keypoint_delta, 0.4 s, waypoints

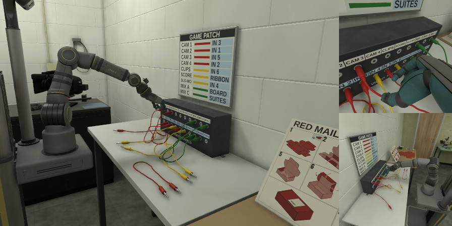R -51 276 1225, 13 83 55, 89 15 -44, 17, tips 13 18 105, 13 60 105, 5 36 62. Base. Camera 459, 0 24 97, 100 -1 0

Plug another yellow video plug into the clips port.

R498521434406497471413503512t500500500i500500500m500500500
